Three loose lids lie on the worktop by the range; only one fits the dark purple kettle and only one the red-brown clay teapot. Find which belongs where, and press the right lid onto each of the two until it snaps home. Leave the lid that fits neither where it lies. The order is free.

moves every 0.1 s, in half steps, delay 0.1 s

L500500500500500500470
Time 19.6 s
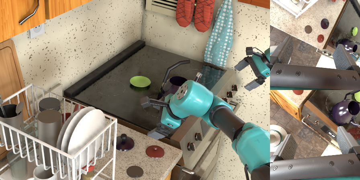C533 R618697585436577510476468592094 L526690497456579544518460590094

L502508508499502502500
L505522519498504503500
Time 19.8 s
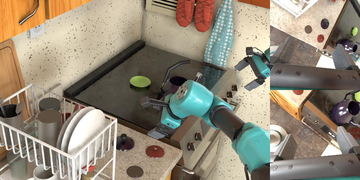C533 R618697585436577510476468592094 L526690498456578544518460590086

L507540536499506506500
L509556549499510511500
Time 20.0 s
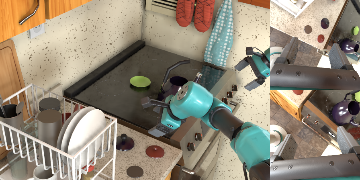C533 R618697585436577510476468592094 L526694500455578544520461590068

L511570561497514514500
L513576567496516519500
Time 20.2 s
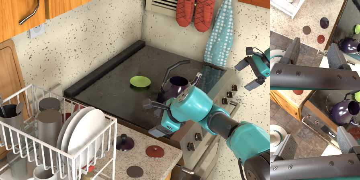C533 R618697585436577510476468592094 L528700506454576545526463589064

L513576567496518519500
L515576568497520521500
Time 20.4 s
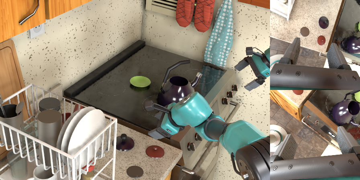C533 R618697585436577510476468592094 L529709514451574547534467588064

L515580572496522523500
L515580571496522523500
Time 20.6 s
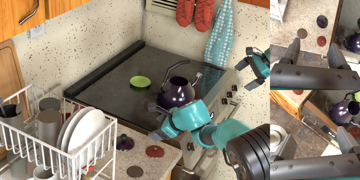C533 R618697585437577510476468592094 L531717521449571549543472586064

L514578570495522520500
L514576570495522520500
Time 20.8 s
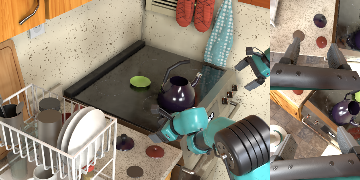C533 R618697585437577510476468592094 L532726529448567552552477582064

L515578572496522523500
L515578571497522521500
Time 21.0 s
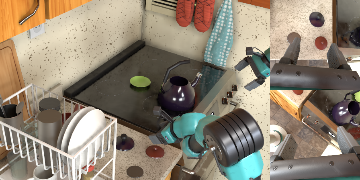C533 R618697585437577510476468592094 L534734537447564555560483578064

L514578570496520519500
L513572567496518519500
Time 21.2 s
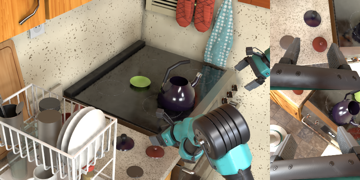C533 R618697585437577510476468592094 L535743544447561558568490573064

L514566561497514517500
L511556550499512511500
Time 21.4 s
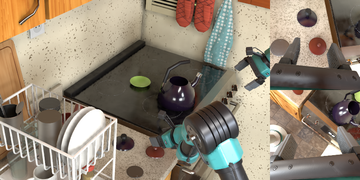C533 R618697585437577510476468592094 L537751552446558561573496569064

L508544539499508506500
L505530528500504504500
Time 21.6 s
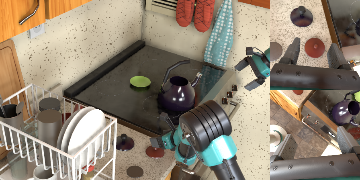C533 R618697585436577510476468592094 L538755556446557562575498566064

L505516516500504504500
L502506505
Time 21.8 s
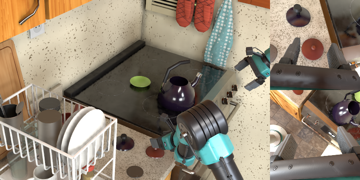C533 R618697585436577510476468592094 L539759559446556563576500565064

L500502500500500500500
hold
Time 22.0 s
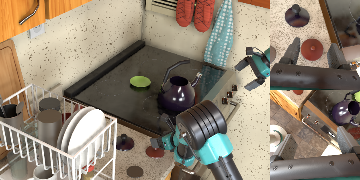C533 R618697585436577510476468592094 L539760559446556563576500564064

L500500500500500500472
L496510503
L493526508
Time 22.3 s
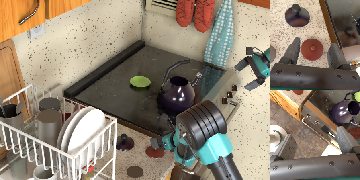C533 R618697585436577510476468592094 L539760560446556563576500564063

L490542513
L488550516
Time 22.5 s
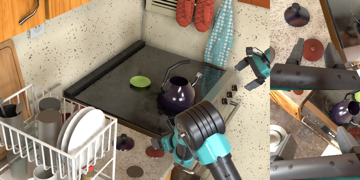C533 R618697585436577510476468592094 L538762560446556563576500564049

L488546516
L491536511
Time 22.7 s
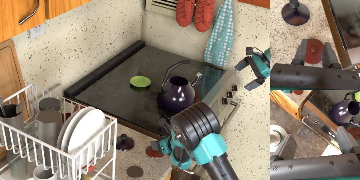C533 R618697585436577510476468592094 L537768562446556563576500565036

L494520506
hold
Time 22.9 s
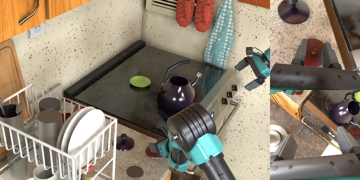C533 R618697585436577510476468592094 L536772563446556563576500565036

hold
L500500500500500500464
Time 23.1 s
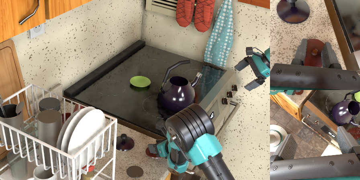C533 R618697585436577510476468592094 L535773564446556563576500565036

hold
hold
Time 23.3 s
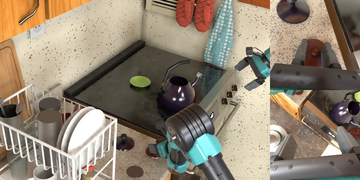C533 R618697585436577510476468592094 L535773564446556563576500565031

hold
hold
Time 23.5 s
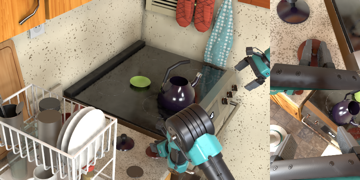C533 R618697585436577510476468592094 L535773564446556563576500565018

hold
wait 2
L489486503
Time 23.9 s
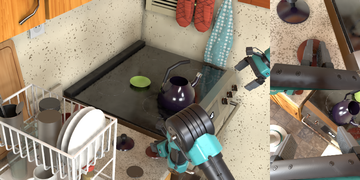C533 R618697585436577510476468592094 L535773564446556563576500565014

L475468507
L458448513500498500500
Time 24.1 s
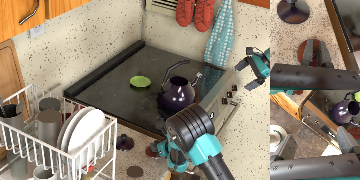C533 R618697585436577510476468592094 L534772564446556563576500565014

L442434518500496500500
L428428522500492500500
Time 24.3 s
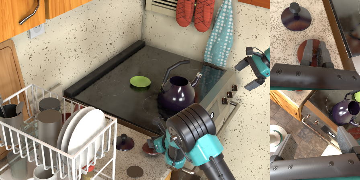C533 R618697585436577510476468592094 L530767565446556563576500565015

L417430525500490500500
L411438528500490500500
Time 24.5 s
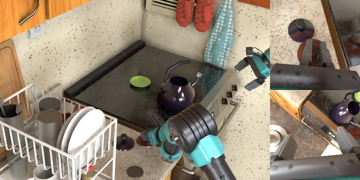C533 R618697585436577510476468592094 L522759568444556561574500567016

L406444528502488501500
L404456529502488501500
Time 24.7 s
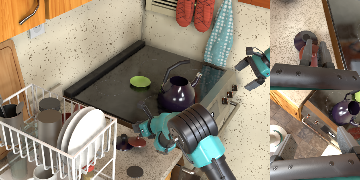C533 R618697585436577510476468592094 L513752571442556559572500570014

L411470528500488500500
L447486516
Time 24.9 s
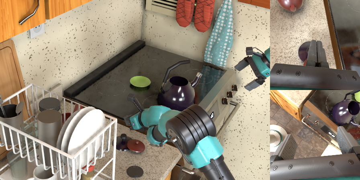C533 R618697585436577510476468592094 L502747574440556557569500573000

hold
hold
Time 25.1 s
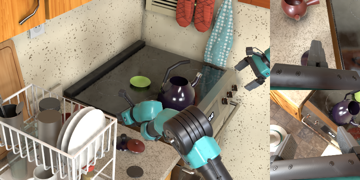C533 R618697585436577510476468592094 L496745576438557555566500575000

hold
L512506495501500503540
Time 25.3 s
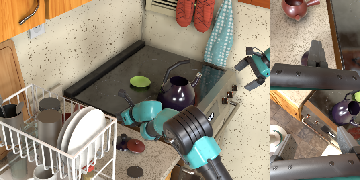C533 R618697585436577510476468592094 L495745576438556555566500575000

L527516488501500503540
L546524480503502506540
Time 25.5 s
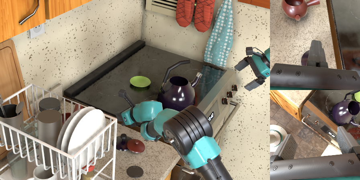C533 R618697585436577510476468592094 L496746575438556555566500575000

L559532476503502511540
L568538474504502514540
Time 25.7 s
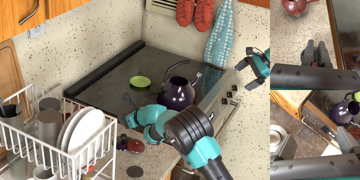C533 R618697585436577510476468592094 L501748573437554556567501575016

L568538472503502515539
L558532475502500513500
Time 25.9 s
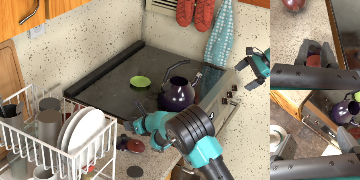C533 R618697585436577510476468592094 L507751571435551556567503574029

L550528480504500509500
L536522486
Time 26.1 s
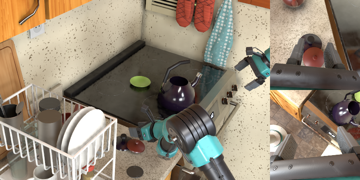C533 R618697585436577510476468592094 L516756567432546558567506574052

L524514490501500503500
L512506495
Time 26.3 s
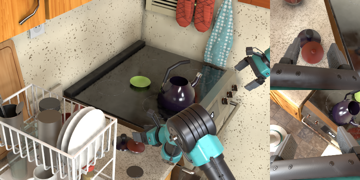C533 R618697585436577510476468592094 L520758566431543558567507574064

hold
hold
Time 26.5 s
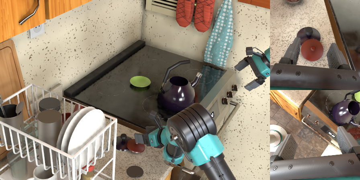C533 R618697585436577510476468592094 L521759565431543558567507574064

hold
L492516507500500500472
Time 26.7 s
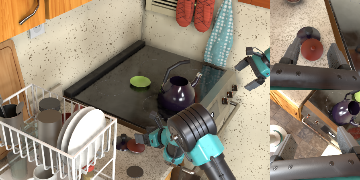C533 R618697585436577510476468592094 L521759565431543558567507574064

L484532512
L481544514
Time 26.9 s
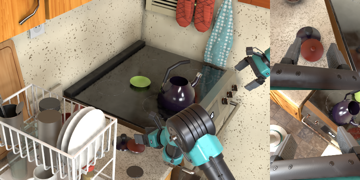C533 R618697585436577510476468592094 L520761566431543558567507574057

L480544516
L482540515
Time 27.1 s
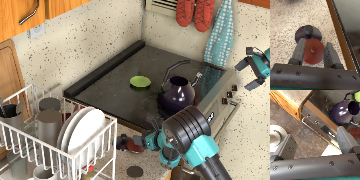C533 R618697585436577510476468592094 L518766568431543558567507574039

L488526509
L495514504
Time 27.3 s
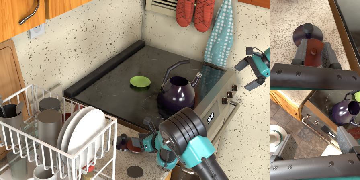C533 R618697585436577510476468592094 L516770569431543558567507574036

hold
hold
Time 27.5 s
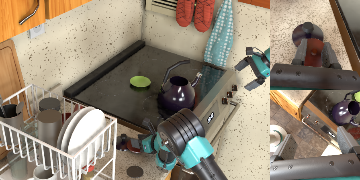C533 R618697585436577510476468592094 L516771569431543558567507574036

L498500499500500500464
hold
L500500500
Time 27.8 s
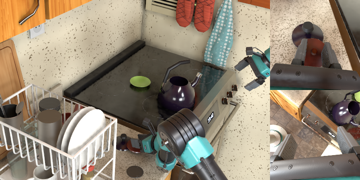C533 R618697585436577510476468592094 L516771569431543558567507574035

hold
hold
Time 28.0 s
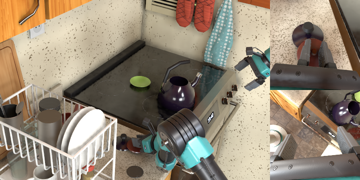C533 R618697585436577510476468592094 L516771569431543558567507574017

hold
hold
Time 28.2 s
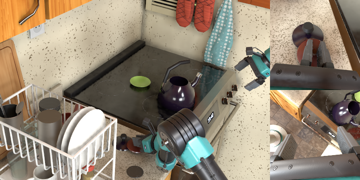C533 R618697585436577510476468592094 L516771569431543558567507574014

hold
L505486498
L514464496
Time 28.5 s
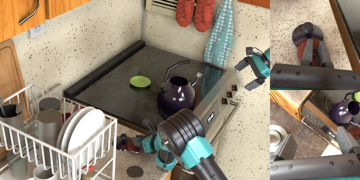C533 R618697585436577510476468592094 L516771569431543558567507574014

L518438492
L515420490499498497500
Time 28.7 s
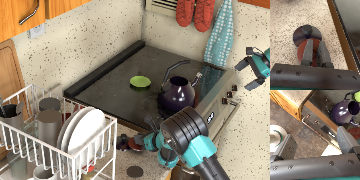C533 R618697585436577510476468592094 L518766569431543558567507574014

L490414494498494495500
L458424502497492494500
